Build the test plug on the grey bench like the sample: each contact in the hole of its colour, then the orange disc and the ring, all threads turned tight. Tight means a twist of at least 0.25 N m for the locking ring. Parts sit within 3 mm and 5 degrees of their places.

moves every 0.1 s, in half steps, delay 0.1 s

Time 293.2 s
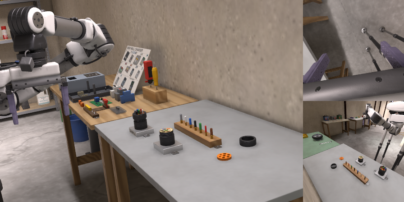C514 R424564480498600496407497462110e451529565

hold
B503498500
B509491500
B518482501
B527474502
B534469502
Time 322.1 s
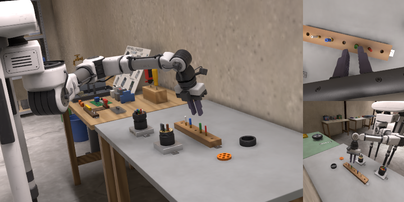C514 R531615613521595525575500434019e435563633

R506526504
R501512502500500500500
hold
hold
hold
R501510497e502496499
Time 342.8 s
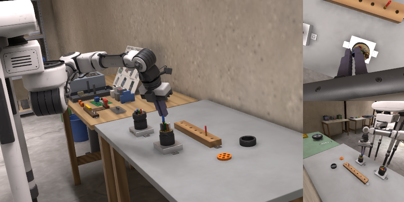C514 R497607600519594527581500442007e412556636

R500512500
R500510500
R500510500
R500510500
R500510500
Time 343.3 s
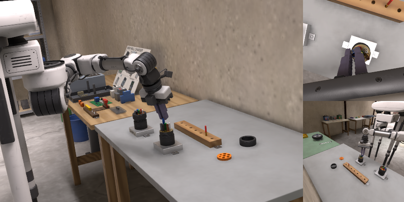C514 R497610600519594527581500442007e412558637

R500512500
R500512500
R500510500
R500508500
R500506500
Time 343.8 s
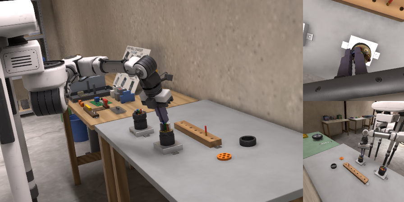C514 R497613600519594527581500442007e412559637

hold
hold
hold
R500500500500500500512
hold
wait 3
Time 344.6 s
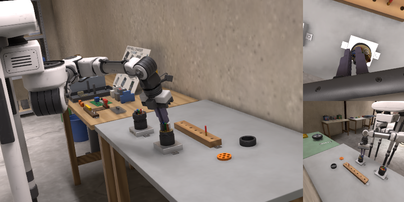C514 R497613600519594527581500442019e412559637

hold
R500490500
R502474499
R520470503500504500500e516476496
R554478507500508500500
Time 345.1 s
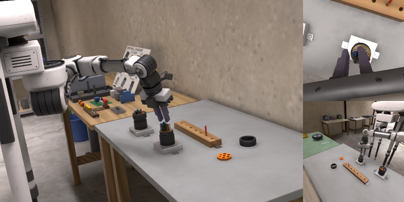C514 R497610600519594527581500441019e413557636

R585490510500510500500
R601498510500512500500
R606506512500514500500
R606512512500514500500e579506482
R594524509500512500500
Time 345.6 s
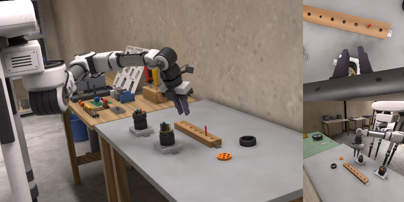C514 R519608603521595524575500434019e429557634

R572538508500510500500
R547542505
R522538502
R507526502501502497500
hold
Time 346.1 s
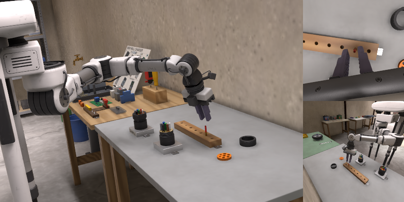C514 R536617604522595523570500429019e442562631

hold
hold
R500510500
R501518502
R501522502
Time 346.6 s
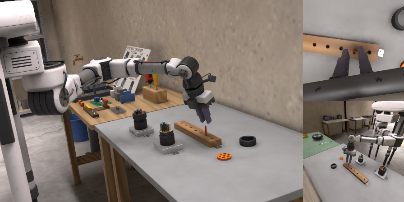C514 R536619604523595523570500428019e442563631

R500518500
R500510500
R500504500
hold
R500500500500500500481
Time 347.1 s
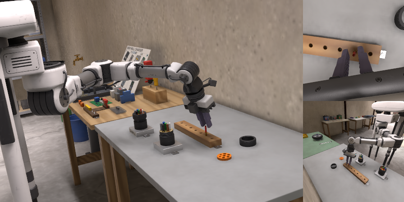C514 R536623605523595523570500428019e442565631

hold
hold
hold
hold
hold
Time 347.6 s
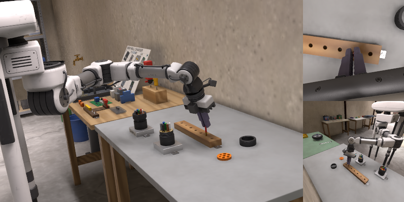C514 R536623605523595523570500428004e442565631

hold
hold
R500486500
R500468500e498478501
R498446501e501464497
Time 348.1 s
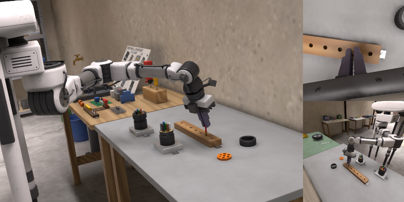C514 R536621605523595523570500428005e441563631

R494432500
R475426497500496500500
R452426493500492500500
R427454488500490500500
R409480488498488501500e437480514
